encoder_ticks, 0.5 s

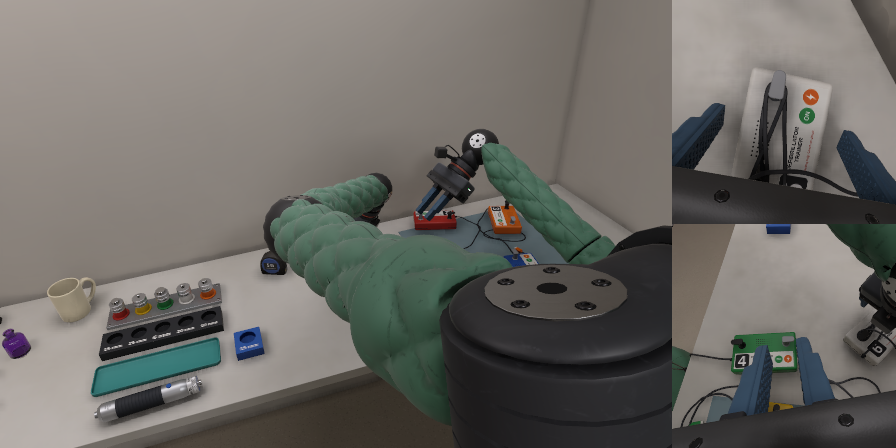R joints 37 9 -17 82 68 -100 106, 856 -28 217, -13 74 -66, 96 25 10, 23. L joints 72 13 -97 50 59 -70 -85, 1033 118 50, 27 28 -92, 73 -68 0, 101. Torso joints 847. Camera -66 406 845, 82 -18 -54, -26 -96 -8
2465,2145,1851,2983,2821,908,3252,23,2868,2194,941,2614,2716,1255,1077,101,847

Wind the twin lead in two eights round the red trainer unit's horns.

2519,2229,1796,2963,2757,898,3075,41,2905,2221,939,2680,2731,1219,1084,95,847
